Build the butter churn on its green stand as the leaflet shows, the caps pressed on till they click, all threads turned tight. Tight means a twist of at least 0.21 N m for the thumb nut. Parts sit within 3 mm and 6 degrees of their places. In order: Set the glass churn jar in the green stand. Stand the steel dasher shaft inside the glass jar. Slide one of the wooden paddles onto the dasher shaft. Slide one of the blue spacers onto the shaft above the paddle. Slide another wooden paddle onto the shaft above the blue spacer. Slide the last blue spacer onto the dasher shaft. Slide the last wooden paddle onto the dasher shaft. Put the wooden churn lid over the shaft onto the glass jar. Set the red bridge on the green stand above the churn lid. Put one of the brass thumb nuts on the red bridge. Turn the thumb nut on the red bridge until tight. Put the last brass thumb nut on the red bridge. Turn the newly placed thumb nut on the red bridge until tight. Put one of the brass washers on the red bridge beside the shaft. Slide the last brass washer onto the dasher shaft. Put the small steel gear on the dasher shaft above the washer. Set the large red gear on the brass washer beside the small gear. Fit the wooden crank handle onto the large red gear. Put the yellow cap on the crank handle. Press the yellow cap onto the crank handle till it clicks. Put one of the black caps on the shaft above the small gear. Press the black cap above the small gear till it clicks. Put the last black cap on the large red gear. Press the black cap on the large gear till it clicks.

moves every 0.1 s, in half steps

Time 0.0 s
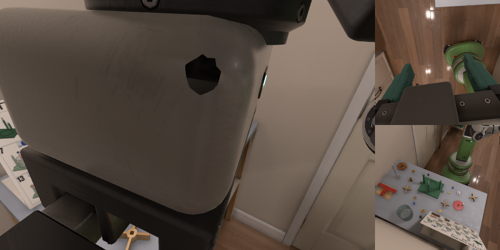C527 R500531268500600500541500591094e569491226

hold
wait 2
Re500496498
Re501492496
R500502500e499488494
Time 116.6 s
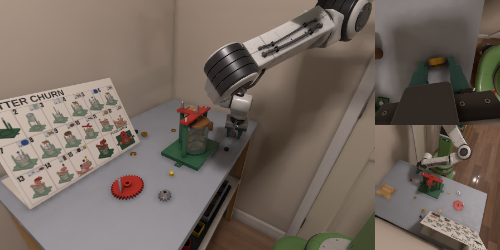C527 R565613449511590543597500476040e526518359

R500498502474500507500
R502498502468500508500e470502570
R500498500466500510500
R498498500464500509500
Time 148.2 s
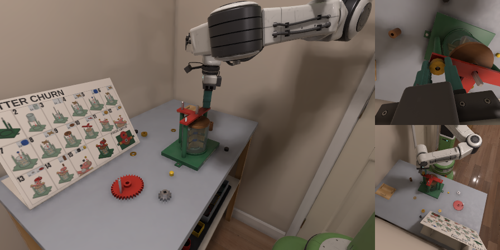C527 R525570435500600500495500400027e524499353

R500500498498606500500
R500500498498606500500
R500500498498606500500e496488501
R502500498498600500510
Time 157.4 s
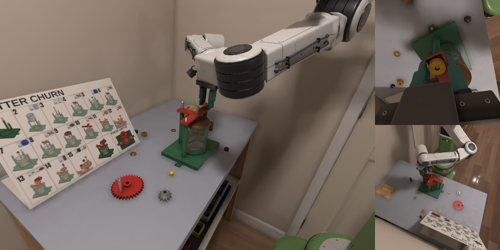C527 R525570435500600500568500426037e530517352

R500500500500394502500e503510505
R502500500500394500500e500498502
R500500500500394500500e502504502
R500500500500394500500e500500502
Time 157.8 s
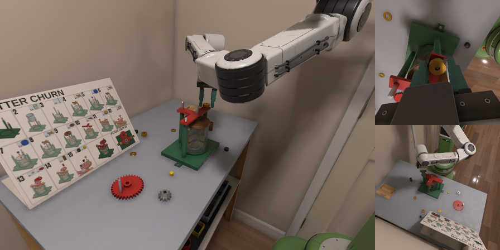C527 R525570435500600500600500506037e530519353

R500498500500394500500e498498502
R500498500500394500500e498496502
R502500500500394500500e502506502
R500500500500392500500e498494500
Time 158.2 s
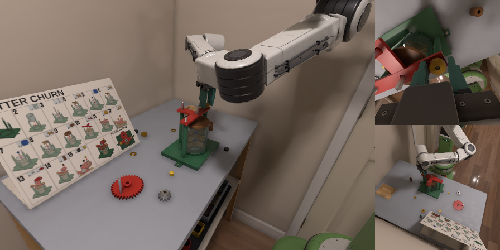C527 R525570435500600500567500575037e530519353

R500500500500392500500e502502500
R500498500500394500500e500500500
R502500500500394500500e502506500
R500500500500394502500e498496500
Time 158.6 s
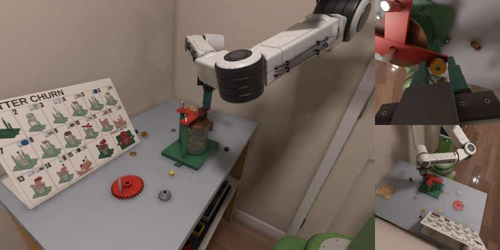C527 R525570435500600500494500600037e530520353

R500498500500400502500e498494500
R500498500500438500500
R500500500500478500500
R500500500500496500500
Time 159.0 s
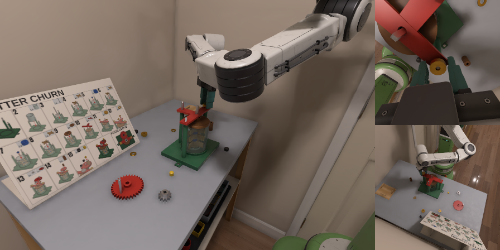C527 R525570435500600500458500591037e530519353

R502500500500500500463
hold
hold
hold
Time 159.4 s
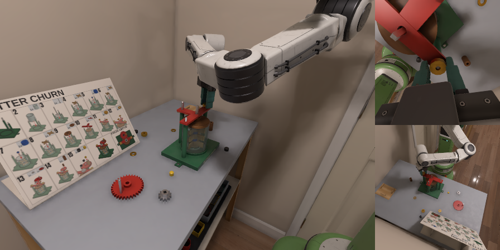C527 R525570435500600500458500591028e530519353

hold
hold
hold
hold
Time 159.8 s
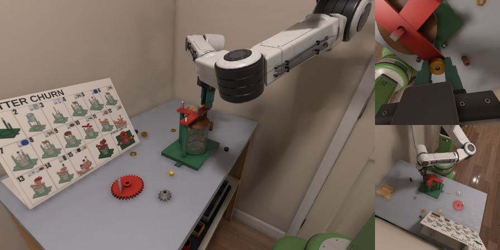C527 R525570435500600500458500591027e530519353

R500498498500542500500
R500498498500586500500e487462495
R500498498500604500500
R500498498500606500500
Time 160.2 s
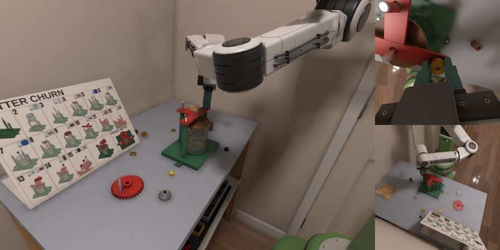C527 R525570435500600500515500599027e528514352

R500498500500606498500
R500498500498606498500e485460501
R500498500498606500500
R500498500500606500500
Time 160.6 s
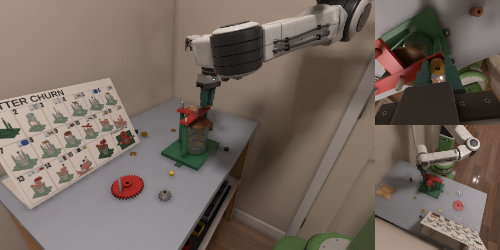C527 R525570435500600500580500560027e526507352

R500498500500606500500e491468504
R500498500500606500500
R500498500500604500500
R500498500500604500500e497490504
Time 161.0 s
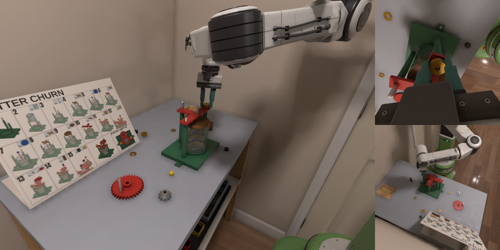C527 R525570435500600500599500487027e524501353

R502498500498606500500e498500502
R502498500498606500500
R502498500500606498500e500498500
R502498500500604498500e503506496
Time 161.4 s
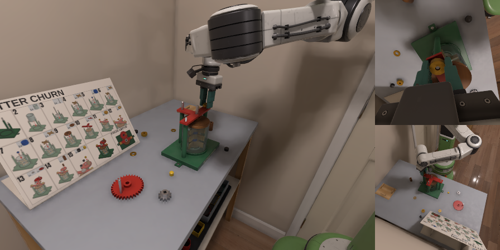C527 R525570435500600500561500421027e524500353

R502498498498604500500
R502498498498602500500
R502498498498584498500e502510500
R502498498498564498500
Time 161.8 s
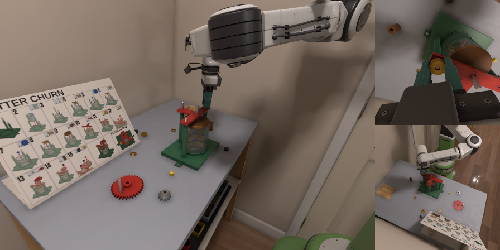C527 R525570435500600500499500400027e524500353

R502498498498554500500
R502498498498548500500
R502498498498530500500
hold
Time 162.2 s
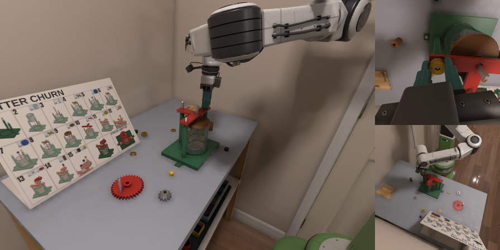C527 R525570435500600500471500404027e524499353

hold
R502498498498508500500
R502498498498518500500
R502498498498520500500
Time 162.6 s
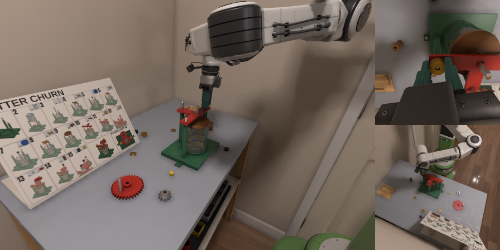C527 R525570435500600500463500407027e524499353

R502498498498518500500
R502498498498512500500
hold
hold
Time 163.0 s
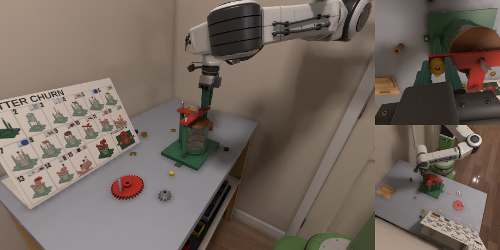C527 R525570435500600500457500410027e524498353

R502498498498502500513
hold
hold
hold
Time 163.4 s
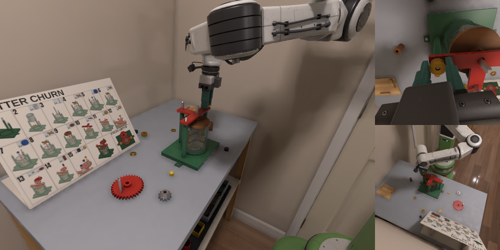C527 R525570435500600500456500410030e524498353

hold
R500500498500500500500
hold
R500500500
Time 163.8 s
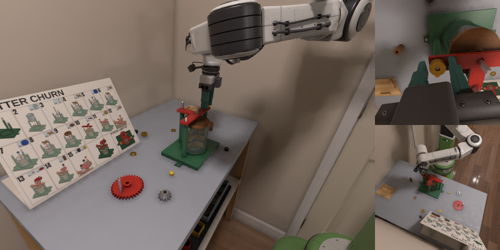C527 R525570435500600500456500410040e524498353

hold
hold
hold
R498482502e503510496
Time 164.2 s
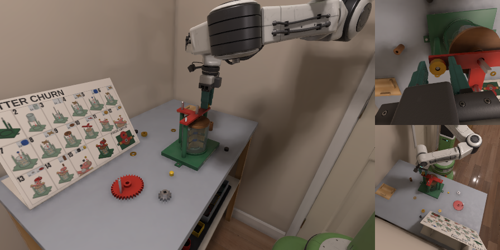C527 R525570435500600500456500410040e524498353

R493464505500496500505e500502498
R473462513500476500500e494496509
R451472523500454500500e488496522
R433488532500438500500e484504532
